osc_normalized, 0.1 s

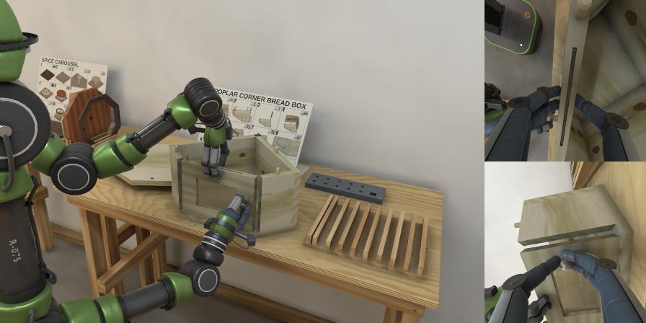R 613 -222 99, 96 28 -1, -4 8 -100, 7, tips 0 -15 144, 12 3 143, -12 16 147. L 620 -116 165, 0 0 -100, 96 28 0, 14, tips 0 17 146, 12 -13 147, -12 -13 146. Base. Camera -91 -815 654, 69 59 -42, 66 -75 2

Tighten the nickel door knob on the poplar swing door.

[0.000, 0.000, 0.000, 0.000, 0.000, 0.000, 0.82, 0.000, -0.006, 0.001, 0.000, 0.008, 0.002, 0.000, 0.011, -0.002, 0.000, 0.000, 0.000, 0.000, 0.000, 0.000, 1.00, 0.000, 0.000, 0.000, 0.000, 0.000, 0.000, 0.000, 0.000, 0.000, 0.000, 0.000, 0.000]
